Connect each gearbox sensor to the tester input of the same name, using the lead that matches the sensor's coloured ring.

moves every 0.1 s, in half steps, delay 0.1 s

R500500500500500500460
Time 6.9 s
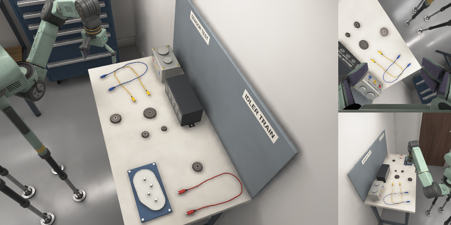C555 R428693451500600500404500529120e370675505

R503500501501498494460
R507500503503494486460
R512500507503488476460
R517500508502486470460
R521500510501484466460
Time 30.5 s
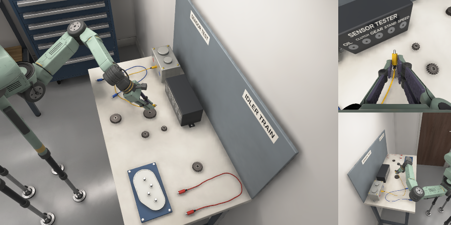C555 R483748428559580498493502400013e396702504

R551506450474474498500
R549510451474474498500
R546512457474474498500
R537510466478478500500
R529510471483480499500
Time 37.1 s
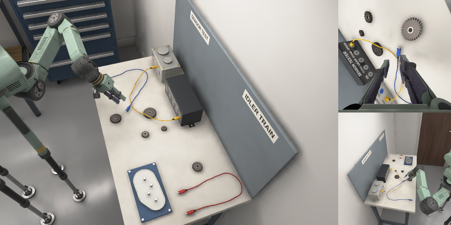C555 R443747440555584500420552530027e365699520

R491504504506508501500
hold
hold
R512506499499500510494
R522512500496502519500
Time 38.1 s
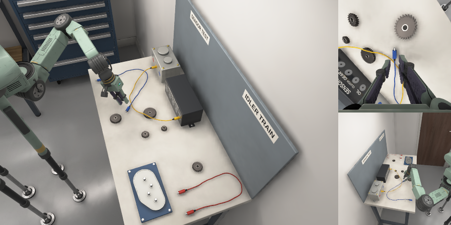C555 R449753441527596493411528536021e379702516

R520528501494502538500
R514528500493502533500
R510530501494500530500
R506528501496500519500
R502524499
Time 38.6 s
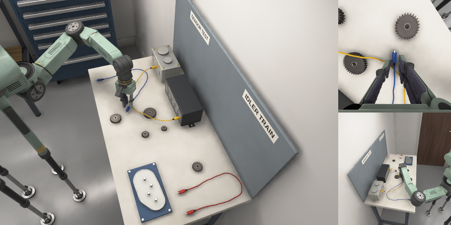C555 R453760441496599487407501536021e390708511

R500514500
hold
hold
R500504500500500500479
hold
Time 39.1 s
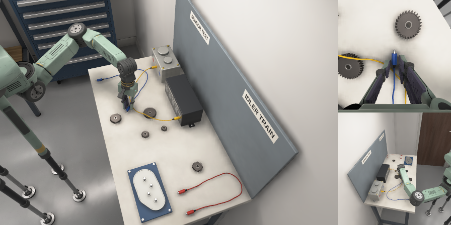C555 R453762441495599487407500536021e390708511

hold
R498502501
hold
hold
hold
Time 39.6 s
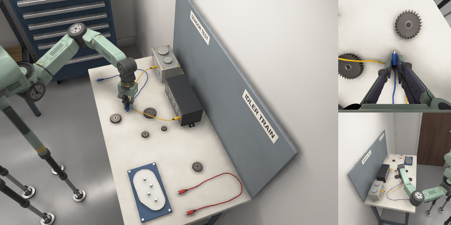C555 R453763441495599487407500536013e390708511

hold
R500486500502494499500
R501472502503486493500
R502464503506466479500
R503466505507446467500
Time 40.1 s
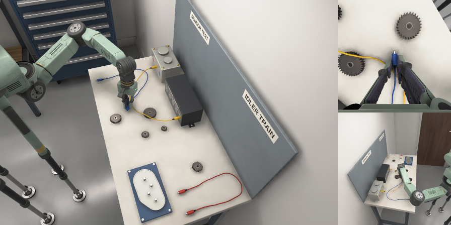C555 R454759441500599488404503529013e387704511

R507470507503438462500e446460517
R513474508498434461500e457486519
R518476509491434461500e468510521
R523478513485432462500e472504516
R528482517481434467500e474496512
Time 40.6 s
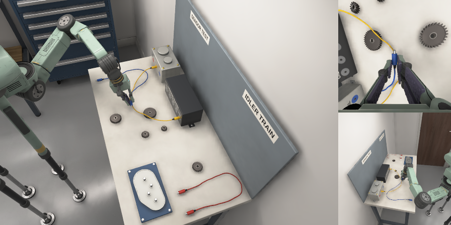C555 R457752444537593498410535473013e377700516

R532486519475432469500e482494505
R539490522471434474500e493504504
R544494526467432479500
R549496527462434487500
R552500528459434489500
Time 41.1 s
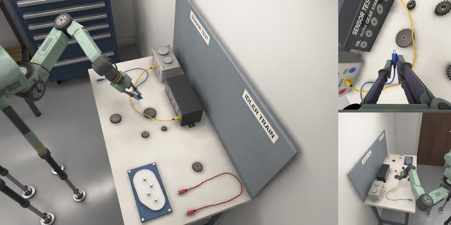C555 R467749449557582506453538420013e376701517

R552502528458434492500
R547506527460438491500
R542506523463444491500
R535508520467450493500
R527508516472458494500
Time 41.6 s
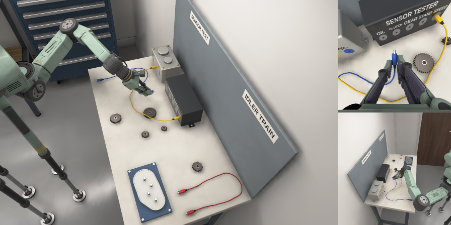C555 R479750456559580508506506400013e381708516

R519506511478468496500
R512504507485478496500
R505502504491486497500
R503502501494492499500
hold
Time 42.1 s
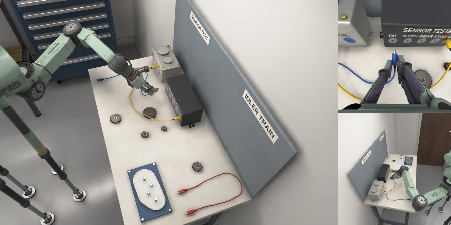C555 R483751458560580509529489405013e383711516

R500500500
hold
hold
R506502501499500510500
R509504503499500520500
R516506506497500528500
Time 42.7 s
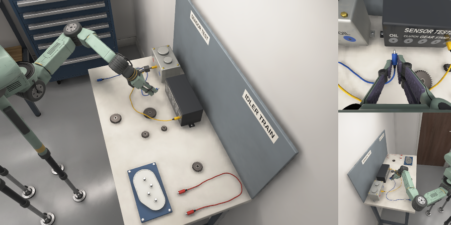C555 R484751459556583509530490405013e385710515

R520508508496498534500
R523506506497498538500
R523504506497500538500
R523502506497500538500
R522502507496500534500
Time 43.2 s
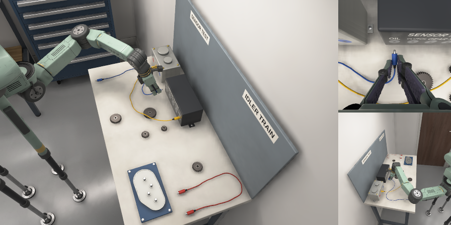C555 R489753460527596506533497406013e399708504

R522500507497500521500
R522500507
R520500508501500502500
R520500508
R520500508
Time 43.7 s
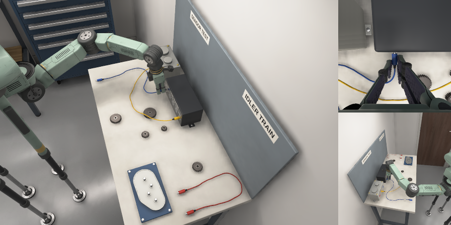C555 R494753462512599504533500405013e406708496

R522500507
R523500509
R523502509
hold
hold
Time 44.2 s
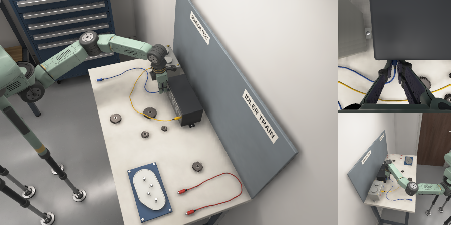C555 R496753463510599504532500405013e408708494

R511500505
R504500502
R500500500
R497500499
hold
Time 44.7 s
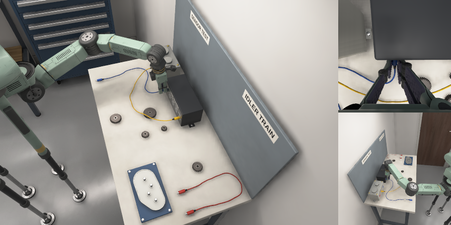C555 R496753463512599504533500405013e407708496

hold
R500498500500500500510
R500498500500500500517
hold
hold
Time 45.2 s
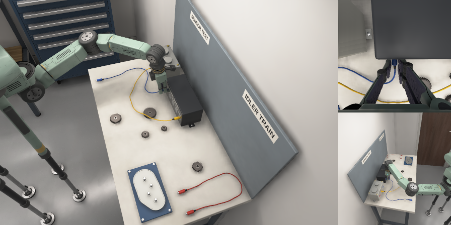C555 R496753463513599504533500405024e407708496

hold
R500498500
R493486500502504499500
R483472499504512495500
R474468501508534487500
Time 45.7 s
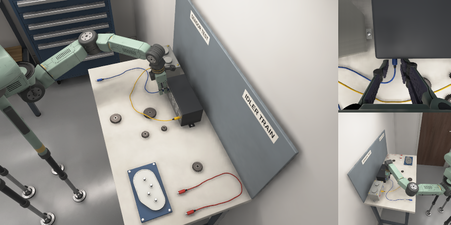C555 R495751463514599505531500405030e405707497

R466470503516558480497
R460474505522570478500
R454476507526570478500e434498553
R448480508528568481500
R443482512532568483500
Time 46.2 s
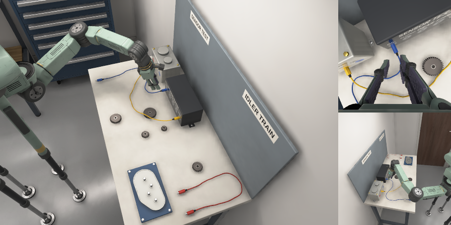C555 R485744464536593509479517404027e389705511

R437484513534566487500
R426486515539568491500
R421488519542566494500
R420490520544564497500
R415494523545562503500
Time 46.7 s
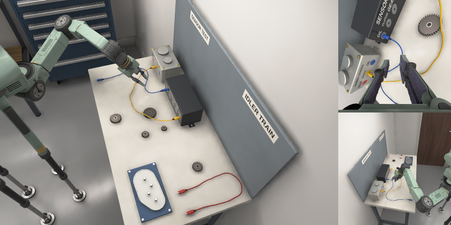C555 R466740468552585513434549444027e367702521

R408496525548562507500
R406498524547562512500e413500517
R404500525548560518500e413500514
R402504526548560521500e413502507
R404508525546558522500e414506504
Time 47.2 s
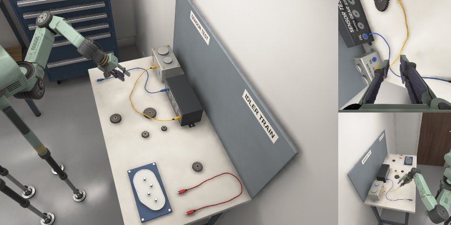C555 R442739474554582519416553512027e343702525

R405508527544558526500e416510500
R408508528542558530500
R414512526534560537500
R422512523526558543500
R434512520520554542500
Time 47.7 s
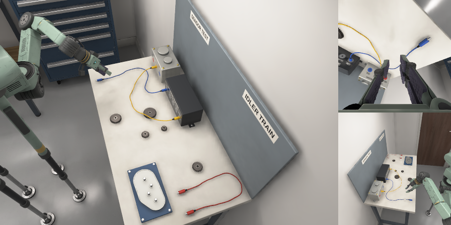C555 R418741480544587523430518569027e323706525

R443512519517550537500
R458512513512540528500
R468510509509532521500
R477508506504524514500
R486504504504516509500
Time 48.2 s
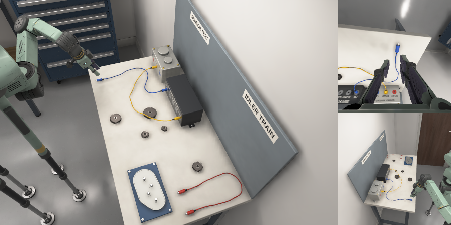C555 R406744484529593520460493591027e318710524

R494502502
R498502501501502502500
hold
R500500500
R503500501498500501500
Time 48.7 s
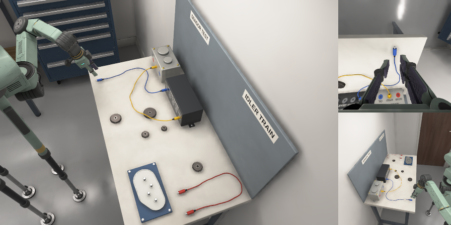C555 R404745484528594520465490593027e318711524

R508508504496500508500
R515520512489500517500
R520530516483498525500e527474501
R521536517482498531500e536466500
R518540517481498532500e545482503
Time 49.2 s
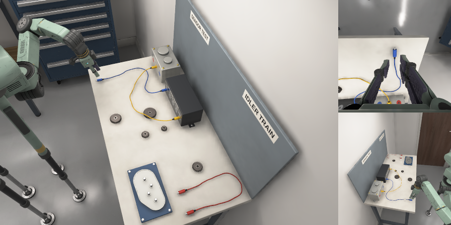C555 R408749487514598511466494594027e324707525

R518542512481498532500e559506509
R513542508482498531500e554512510
R508540504486498526500e541498504
R502534503491500516500e518486498
R501524502e502484496
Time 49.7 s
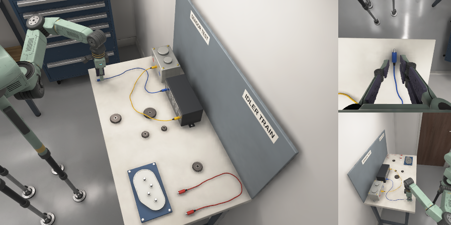C555 R411760489487599496465500594027e336707526

R500514500e496492498
hold
hold
R500502500500500500473
hold
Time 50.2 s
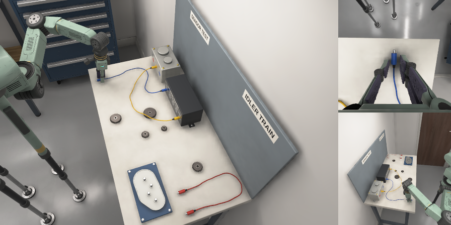C555 R411763489487599495466500594027e336706526

hold
hold
hold
hold
hold
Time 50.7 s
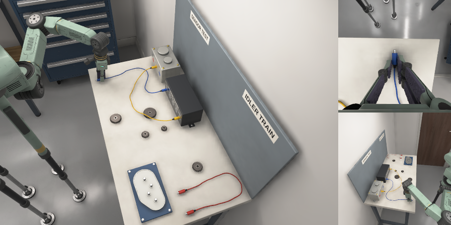C555 R411763489486599495466500594013e336706526

hold
R503484501502496496500
R506468498504486492500
R508462497511464483500
R509468496517444475500
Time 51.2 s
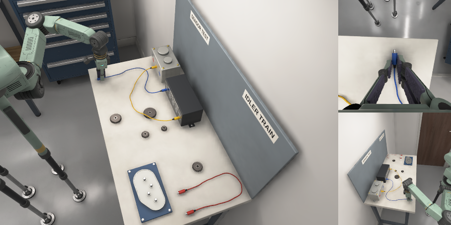C555 R412759489491600497459499591013e333702525

R513474498518436466500e457472486
R518476498516434463500e463498496
R522478497509432460500e466502496
R527480497505432456500e466492492
R532482498499434455500
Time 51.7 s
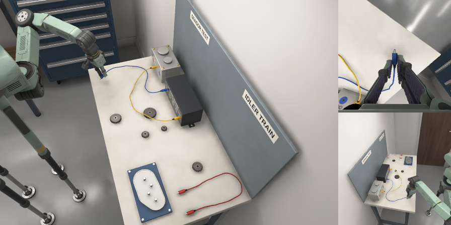C555 R416752489520597513416510553013e324698522

R538484496495436456500
R547486498487436458500e509506503
R551488497479434461500e530530516
R557490498472434466500e541530518
R562492500471436467500
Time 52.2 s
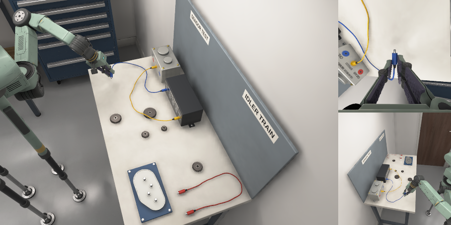C555 R428748488543587523411545495013e327700524

R568494498466436467500
R571498498463436469500
R571500498459436474500
R571502498458436477500
R574504499458438477500
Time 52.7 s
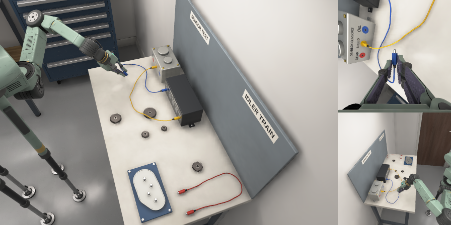C555 R446747487551583523446552434013e343702525

R574506499456438477500
R571508498456438477500
R567510499457438478500
R558512500461442481500
R545510499465452483500
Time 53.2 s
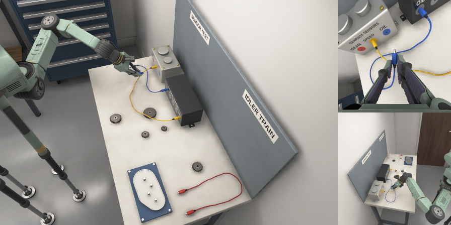C555 R465749487555581521501524403013e358709525

R533508500471460486500
R524506501479468490500
R517506501484478494500
R512504499489486495500
R504502499495492496500
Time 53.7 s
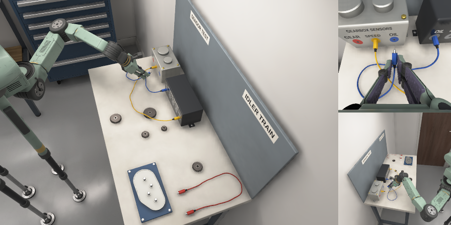C555 R472751487556580520531502405013e363714525

hold
hold
hold
hold
R506502501497500509500
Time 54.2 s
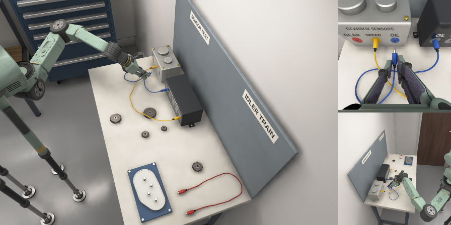C555 R472752487557580521534501406013e363714525

R511504502492500520500
R516506506490500528500
R520506508488500532500
R522506507487500535500
R523504506487500535500
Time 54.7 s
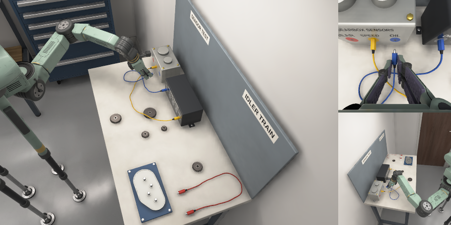C555 R477753489535593512534500406013e375711520

R522502507487500535500
R523500509489498531500
R522500507494500521500
R522500507498500508500
R520498508
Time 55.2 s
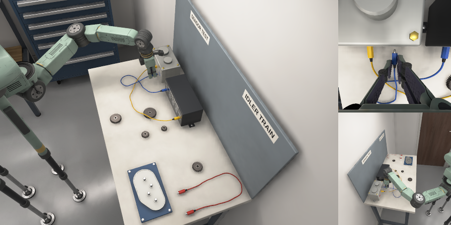C555 R482753490513599505534500406013e389710512

R520500508
R519500507
R519500507
R519500507
R517500508
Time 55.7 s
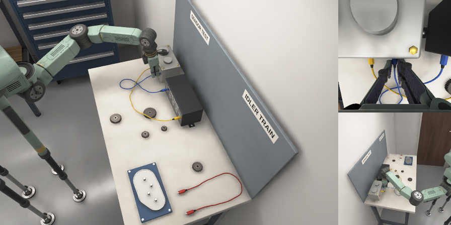C555 R485753492511599504534500406013e392710510

hold
hold
R509500503
R504500502
R500500500
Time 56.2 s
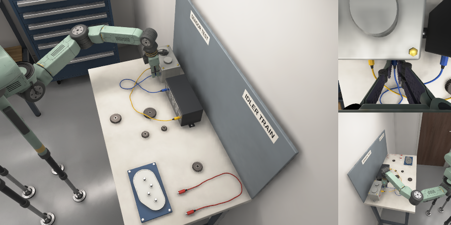C555 R486753492512599504534500406013e392710510

R497500499
hold
hold
R500498500500500500510
R500498500500500500517
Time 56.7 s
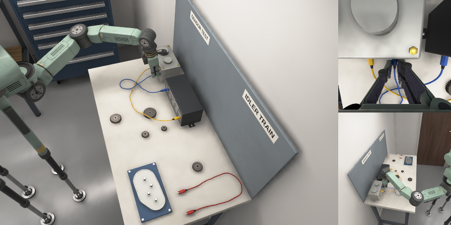C555 R486753492513599505534500406013e391710511

hold
R500500500
hold
R500498500
R495488496502506499500
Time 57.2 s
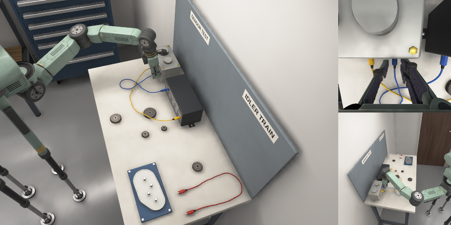C555 R486753492513599505534500406030e391710510

R489476491504514495500
R484472487512536485500e468496521
R482474483519556478497
R480478480525566476497
R481478474529568478500
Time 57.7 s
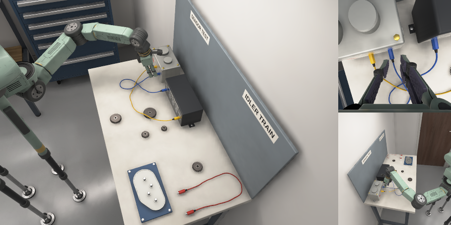C555 R482747488530595510499510401027e382708516

R479480468533568481500
R480484466534566482500
R478488459536568486500
R479490454537566490500
R478490449537564495500
